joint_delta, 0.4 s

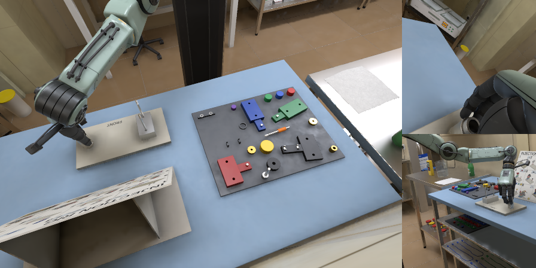R joints 8 46 41 -34 -100 109, 691 -202 65, 0 1 -100, -47 -88 -1, 31, tips 17 31 149, 31 82 150, 8 80 150, -13 52 68. Torso joints 751. Base. Camera 936 246 600, -51 -14 -85, -20 98 -4

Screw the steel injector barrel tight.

R498403681475548289507t502497500i500502500m500505500r500497510 B500500500
